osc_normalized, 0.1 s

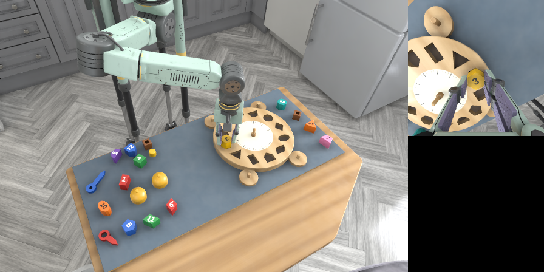R 654 51 70, 0 0 -100, -57 -82 0, 33. Base. Camera 1205 -324 838, -58 31 -75, 47 88 0

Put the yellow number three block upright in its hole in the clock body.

[0.003, -0.001, -0.015, 0.000, 0.000, 0.000, 0.60, 0.000, 0.000, 0.000]
